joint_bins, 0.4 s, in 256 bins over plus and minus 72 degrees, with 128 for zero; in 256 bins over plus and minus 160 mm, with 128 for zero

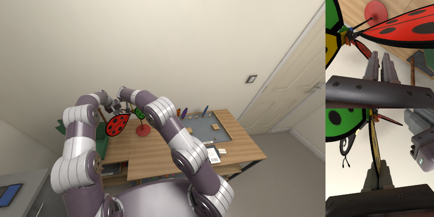R joints -34 48 -4 67 138 -31 -127, 656 122 461, 75 9 -66, -16 99 -5, 7. L joints 7 41 20 56 19 48 -1, 642 210 346, 32 -21 -93, -25 92 -29, 12. Torso joints 853. Base. Camera 21 -12 933, 71 -12 -69, -17 -99 0

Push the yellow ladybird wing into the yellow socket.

128 127 126 127 131 125 124 0 128 127 128 129 128 128 128 32 128 128 128 128
